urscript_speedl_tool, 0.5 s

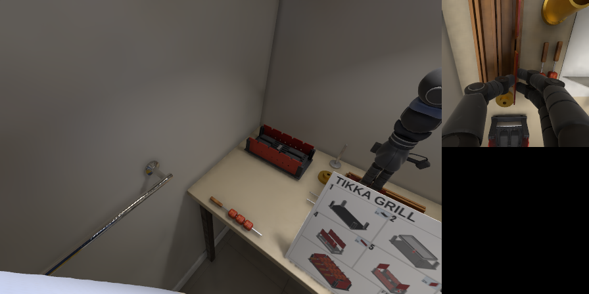R 498 565 409, -4 100 -5, -65 -6 -75, 0, tips 0 -10 176, 15 9 177, -15 9 177. Base. Camera 662, 0 69 72, 100 1 0

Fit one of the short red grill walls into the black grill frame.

speedl(in_tool([-0.165, 0.000, -0.075, 0.01, -0.06, 1.26]), a=5)
rq_move(255)
set_thumb([0.000, 0.000, 0.000])
set_index([0.000, 0.000, 0.000])
set_middle([0.000, 0.000, 0.000])
set_base([0.000, 0.000, 0.002])
